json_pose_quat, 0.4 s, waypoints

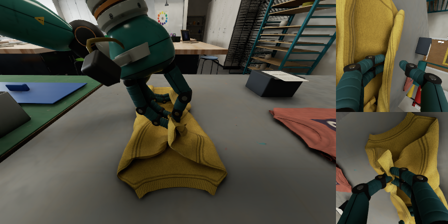R 359 -3 70, -2 -36 -93, 23 91 -35, 0, tips 0 -9 145, 12 4 146, -12 4 146. L 532 -10 47, 26 -76 -59, 18 -56 81, 29, tips 0 24 145, 12 -22 147, -12 -22 146. Base. Head 0 35. Camera 193 0 199, 82 0 -57, 0 -100 0
{"right": {"position": [0.359, -0.003, 0.070], "rotation": [0.010, 0.117, 0.976, -0.183], "gripper": 0.000, "thumb": [0.000, -0.009, 0.145], "index": [0.012, 0.004, 0.146], "middle": [-0.012, 0.004, 0.146]}, "left": {"position": [0.532, -0.010, 0.047], "rotation": [0.446, 0.880, 0.141, 0.077], "gripper": 0.029, "thumb": [0.000, 0.024, 0.145], "index": [0.012, -0.022, 0.147], "middle": [-0.012, -0.022, 0.146]}, "base": [0.000, 0.000, 0.000], "head": [0.001, 0.611]}

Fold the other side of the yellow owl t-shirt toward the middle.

{"right": {"position": [0.359, -0.004, 0.071], "thumb": [0.000, 0.019, 0.128], "index": [0.012, -0.016, 0.135], "middle": [-0.012, -0.017, 0.134]}, "left": {"position": [0.527, 0.019, 0.054], "rotation": [0.425, 0.889, 0.146, 0.085], "gripper": 0.030, "index": [0.012, -0.023, 0.147], "middle": [-0.012, -0.024, 0.147]}}
